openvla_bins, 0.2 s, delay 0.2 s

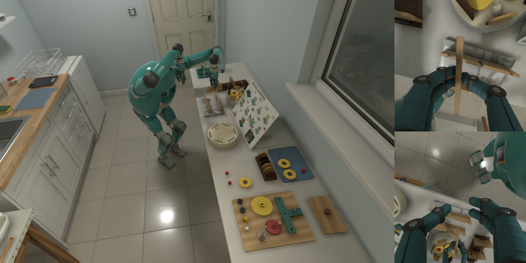R -113 -367 1627, 6 73 68, -50 -57 66, 30, tips 0 -24 146, 12 23 147, -12 22 146. L 137 -353 1776, 7 70 71, 34 65 -68, 1, tips 0 7 145, 12 -11 146, -12 -11 146. Base. Camera 1110, -7 -73 -68

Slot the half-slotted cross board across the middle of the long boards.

128 128 128 128 128 128 60 128 128 128 128 128 128 128 128 128 126 139 129 128 133 133 0 128 128 128 128 128 128 128 128 128 128 128 128
